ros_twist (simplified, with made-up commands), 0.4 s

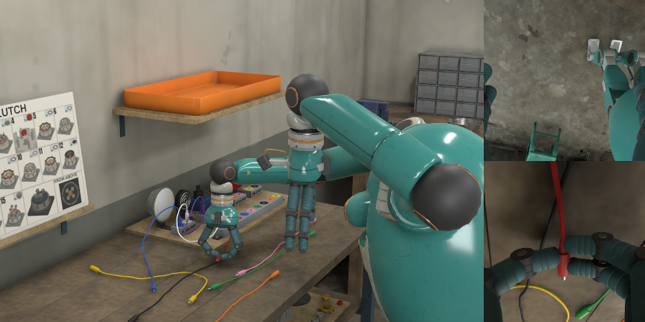R 534 -141 21, -1 16 -99, -100 -1 1, 3, tips 0 -12 129, 12 8 130, -12 9 131. L 233 371 325, 0 0 -100, 0 -100 0, 126, tips 0 75 145, 12 -74 147, -12 -74 147. Base. Camera 58 1483 752, 24 -93 -26, -97 -25 0

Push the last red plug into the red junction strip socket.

right_twist: {linear: {x: 0.000, y: 0.000, z: 0.011}, angular: {x: 0.00, y: 0.00, z: 0.00}}
right_gripper: {position: 0.000}
right_thumb: {thumb_x: 0.000, thumb_y: 0.000, thumb_z: 0.000}
right_index: {index_x: 0.000, index_y: 0.000, index_z: 0.000}
right_middle: {middle_x: 0.000, middle_y: 0.000, middle_z: 0.000}
left_twist: {linear: {x: 0.000, y: 0.000, z: 0.000}, angular: {x: 0.00, y: 0.00, z: 0.00}}
left_gripper: {position: 0.126}
left_thumb: {thumb_x: 0.000, thumb_y: 0.000, thumb_z: 0.000}
left_index: {index_x: 0.000, index_y: 0.000, index_z: 0.000}
left_middle: {middle_x: 0.000, middle_y: 0.000, middle_z: 0.000}
cmd_vel: {linear: {x: 0.000, y: 0.000}, angular: {z: 0.000}}
